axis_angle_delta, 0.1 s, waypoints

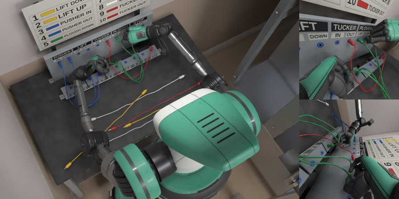R 658 -124 145, 67 12 -73, 1 99 17, 7, tips 18 31 107, 19 62 108, 6 44 67, -10 42 60, -22 41 53. L 593 15 73, -30 -68 -67, -94 33 9, 0, tips 20 -39 105, 20 -48 106, 7 -45 63, -10 -43 56, -22 -42 51. Base. Camera -141 326 1492, 31 -26 -91, -51 -86 7

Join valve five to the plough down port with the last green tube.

right position: -0.5 0.0 -0.1; rotation: 0.24 0.94 0.23 0.1; gripper: 0.7; thumb: 0.0 0.0 0.0; index: -0.1 0.1 0.0; middle: 0.0 0.0 0.6; ring: 0.0 -0.2 0.4; little: 0.0 -0.1 0.4
left position: -0.1 0.0 -0.5; rotation: -0.19 -0.82 0.54 0.6; gripper: 0.0; thumb: 0.1 -2.2 -1.6; index: 0.5 1.9 -1.5; middle: 0.0 0.1 0.1; ring: 0.0 0.0 0.0; little: 0.1 0.1 0.1
base: 0.0 0.0 0.0
